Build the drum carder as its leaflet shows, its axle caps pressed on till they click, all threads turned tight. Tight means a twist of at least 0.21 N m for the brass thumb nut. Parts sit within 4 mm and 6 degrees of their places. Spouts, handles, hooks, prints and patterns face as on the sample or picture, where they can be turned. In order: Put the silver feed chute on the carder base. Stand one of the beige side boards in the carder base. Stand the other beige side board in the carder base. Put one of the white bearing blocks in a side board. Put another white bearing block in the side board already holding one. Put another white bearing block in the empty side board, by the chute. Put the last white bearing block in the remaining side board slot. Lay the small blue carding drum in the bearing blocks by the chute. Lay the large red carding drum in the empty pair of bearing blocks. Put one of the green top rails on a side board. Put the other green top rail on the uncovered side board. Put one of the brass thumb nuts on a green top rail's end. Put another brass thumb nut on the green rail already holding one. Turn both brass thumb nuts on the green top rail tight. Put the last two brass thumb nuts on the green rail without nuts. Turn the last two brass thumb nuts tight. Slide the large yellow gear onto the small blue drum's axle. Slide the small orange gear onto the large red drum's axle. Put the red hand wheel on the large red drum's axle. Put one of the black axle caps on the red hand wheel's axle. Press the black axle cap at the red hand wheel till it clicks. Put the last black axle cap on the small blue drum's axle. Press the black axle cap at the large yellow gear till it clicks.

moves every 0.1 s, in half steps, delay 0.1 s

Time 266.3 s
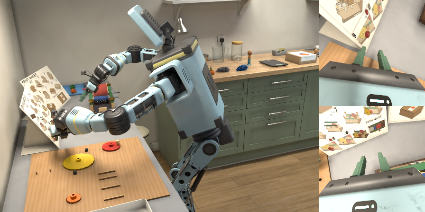C521 R374664703435574487481501598035e454609772 L364687625466574558587500550036e451635559

hold
L500500500500500500500
L500500500
B500500501
B500502508
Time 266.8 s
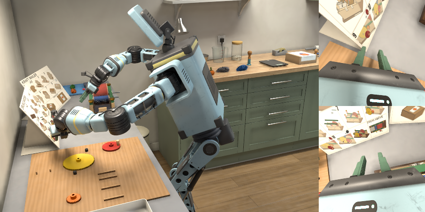C521 R374664703434574486481501598035e454609773 L364687625466574558586500551036e451635559

B499505520
B498509535
B496513549
B495516560
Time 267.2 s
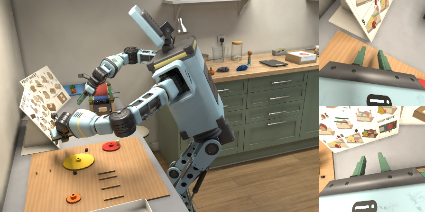C521 R372664684436574480472501596035e446609761 L370687606461574554581500559036e463635548

B495518567
R500500500 B495519572
B495519574
B495518572
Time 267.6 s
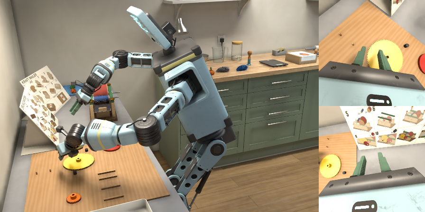C521 R376664636443574466450501586035e431609733 L393687560449574544565500576036e492635528

B495517566
B496515558
B497512548
B498509535
